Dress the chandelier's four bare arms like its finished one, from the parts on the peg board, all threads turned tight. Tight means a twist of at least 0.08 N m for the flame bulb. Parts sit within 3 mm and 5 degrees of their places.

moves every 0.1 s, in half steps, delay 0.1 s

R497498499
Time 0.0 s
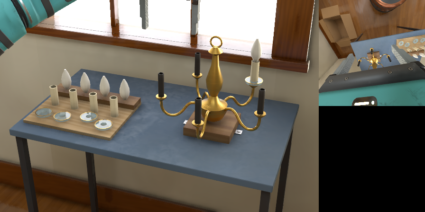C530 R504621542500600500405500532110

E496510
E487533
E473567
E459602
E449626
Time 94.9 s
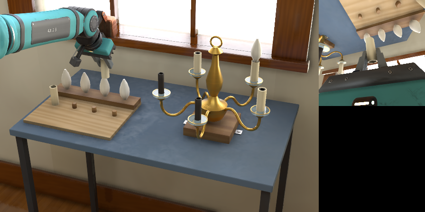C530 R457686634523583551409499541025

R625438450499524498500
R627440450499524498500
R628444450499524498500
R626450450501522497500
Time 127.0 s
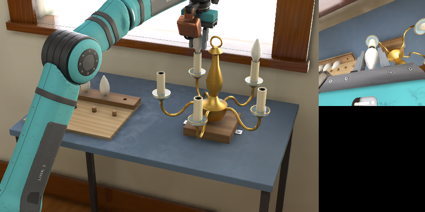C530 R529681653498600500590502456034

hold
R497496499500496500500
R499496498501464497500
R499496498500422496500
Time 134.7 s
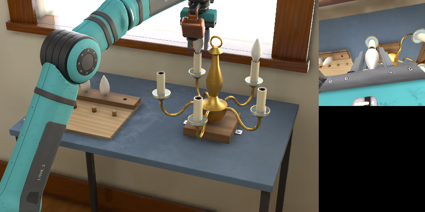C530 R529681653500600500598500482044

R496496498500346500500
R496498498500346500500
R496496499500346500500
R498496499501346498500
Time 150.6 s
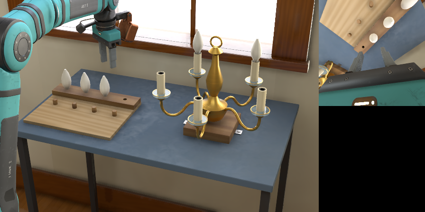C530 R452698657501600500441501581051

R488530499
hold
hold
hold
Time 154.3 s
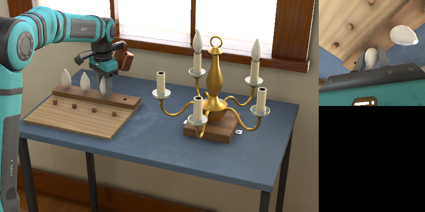C530 R449724657500600500437500578034

R506418489500494500500
R517404473500488500500
R534396453500484500500
R549394431500478500500
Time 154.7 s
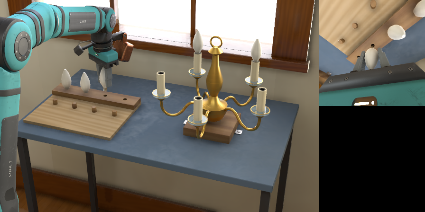C530 R450713656500600500435500576034

R564396417500474500500
R573400412500472500500
R582406409500470500500
R587412408500468500500
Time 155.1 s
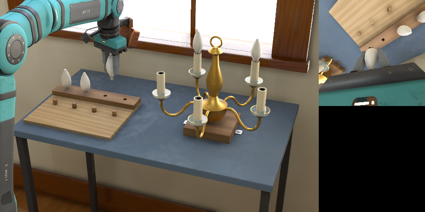C530 R457699646500600500427500569034

R591418409499468498500
R595422410499466498500
R599426412499466498500
R604428413500464500500
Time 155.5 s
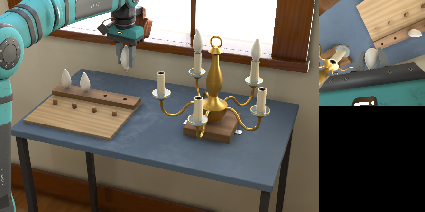C530 R472684631500600500415500553034

R609434416500464500500
R613438418499464498500
R616442420499464498500
R618444422499464498500
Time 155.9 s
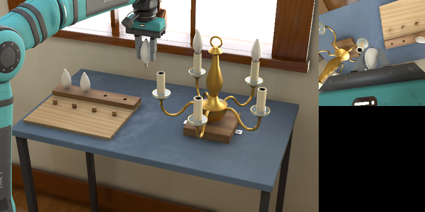C530 R489674618500600501407499536034

R621450426499464498500
R625454428499464498500
R628458432500464498500
R633464436500464500500
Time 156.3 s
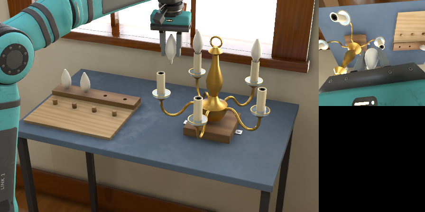C530 R508666606500600501401500517034

R636470441498466500500
R638478444498466500500
R639484448498466498500
R641492452500468498500
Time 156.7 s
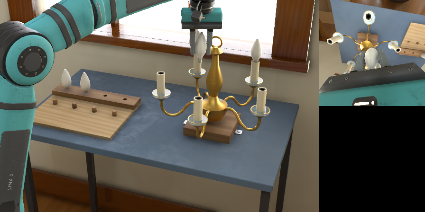C530 R529661597499600500400499498034

R641500457500468498500
R643516463500470498500
R638530470500472500500
R623550477500474500500
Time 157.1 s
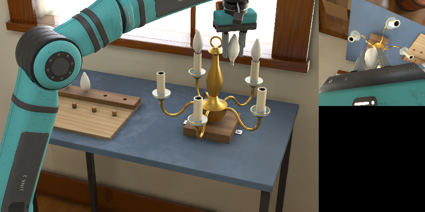C530 R549661591500600501401500483034

R602566485500478500500
R567568491499482498500
R537560495
R513538498
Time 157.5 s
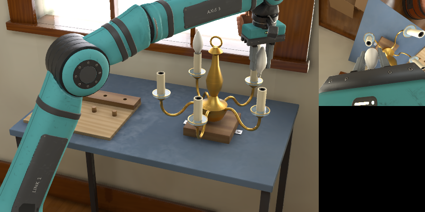C530 R569670587499600500405499468034

hold
hold
hold
hold
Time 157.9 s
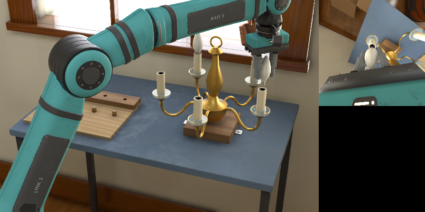C530 R571675587500600500406500466034

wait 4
R496496499
hold
hold
R496498499503500499500
R496500499503500497500
R496504499502500494500
R496508499
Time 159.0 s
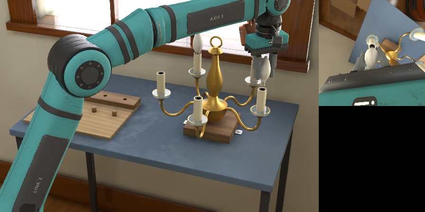C530 R571676587501600501406501466034

R496512501
R496514501
R496514499
R498512499
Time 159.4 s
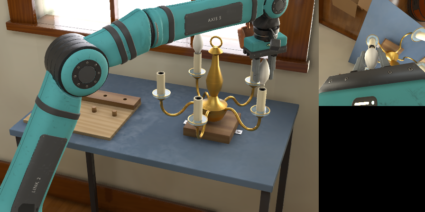C530 R571678588503600501406503466034

R499512497
R498512499
R496512499
hold
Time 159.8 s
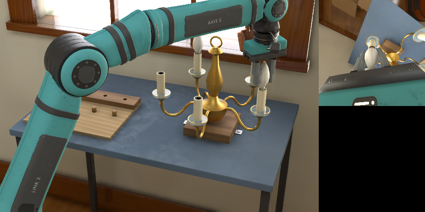C530 R571680587503600501406503466034

R496496499
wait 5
R496496499500544500500
R496496499502586501500
R496496499502624501500
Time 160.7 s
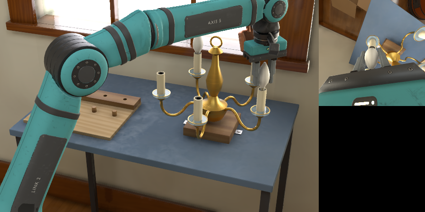C530 R571680587503600501403503474034

R496496497500640500500
R496496498500646500500
R498496498500642502500
R497496497500618500500
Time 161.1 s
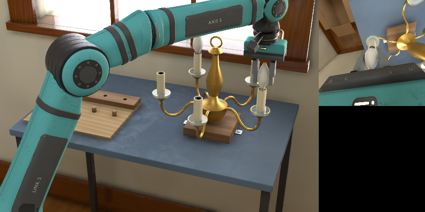C530 R571680587503600499411503545034

R496496498500590500500
R496496498500566500500
R496496499500554500500
R496496499500550500500
